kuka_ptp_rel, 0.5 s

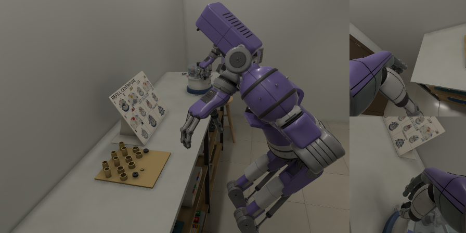R joints -58 57 92 73 123 -75 -80, 198 -684 142, 6 -15 -99, 92 39 0, 28, tips 15 25 124, 24 68 125, 6 68 125, -10 41 61. L joints 138 97 -55 128 90 -109 49, 331 399 340, 0 0 -100, -92 -39 0, 96, tips 15 12 123, 21 -106 124, 4 -106 125, -13 -107 122. Torso joints 365. Base. Camera 394 1044 731, 2 -89 -45, -100 2 -7

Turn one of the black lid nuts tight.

R: PTP_REL {A1 11.77, A2 1.20, A3 -2.10, A4 -5.47, A5 -8.98, A6 -3.05, A7 -4.05}
R: GRIP(27.5)
R: SET_middle({middle_x 0.0, middle_y 1.7, middle_z 0.1})
R: SET_ring({ring_x 0.0, ring_y -0.5, ring_z 2.3})
L: PTP_REL {A1 -0.40, A2 -0.06, A3 -0.57, A4 0.87, A5 -0.24, A6 0.44, A7 0.83}
SET_torso({t1 4.9})
